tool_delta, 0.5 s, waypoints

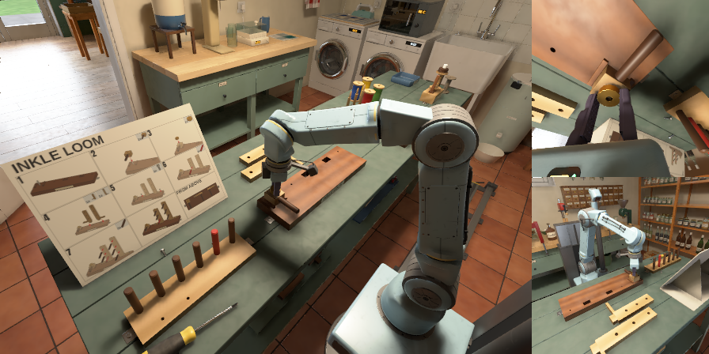R 55 521 556, 2 100 -1, 12 -1 -99, 30. Camera 601, 3 65 76, 100 -5 0

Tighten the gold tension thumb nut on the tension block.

R487492501500499617470
